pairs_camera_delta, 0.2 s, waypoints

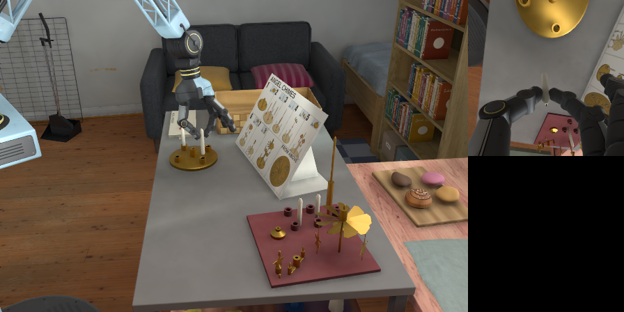R -103 -77 1444, 15 92 36, 91 -27 32, 7, tips 0 -17 175, 30 94 176, 0 13 177, -30 94 176. Camera 798, -2 -88 -48

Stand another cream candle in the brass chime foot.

position x=-35 y=-2 z=+43 rotation rx=+0.1 ry=-0.2 rz=+0.1 grip=-7 thumb thumb_x=+0 thumb_y=+9 thumb_z=-4 index index_x=+0 index_y=+0 index_z=+0 middle middle_x=+0 middle_y=-16 middle_z=-7 ring ring_x=+0 ring_y=+1 ring_z=+0
